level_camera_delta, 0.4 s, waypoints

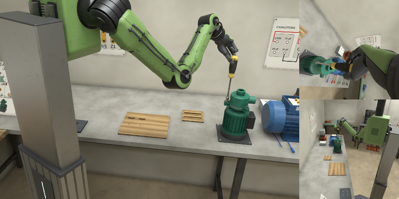R 381 382 1133, 52 78 -34, 44 10 89, 34, tips 15 22 125, 23 71 125, 6 71 125, -10 40 66. Base. Camera 767, 1 46 89, 100 -2 0

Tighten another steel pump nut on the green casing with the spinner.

R501501501500501501494t500505500i500496500m500496500r500500500 B500500500
